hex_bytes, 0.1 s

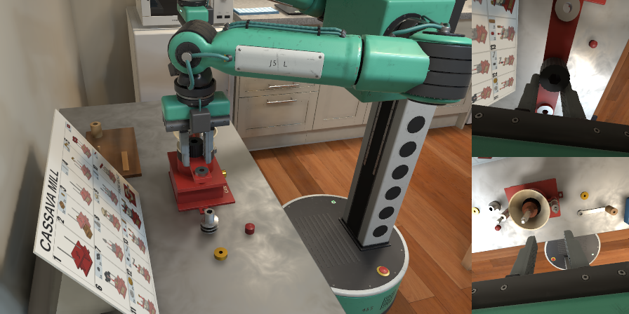R -86 312 889, 0 100 1, -29 -1 96, 39. L -55 405 610, 0 100 0, 96 -1 29, 30. Camera 655, 3 55 84, 100 -5 0

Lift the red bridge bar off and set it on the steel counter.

81B75C878800800800A507547D48A7800800800FF1
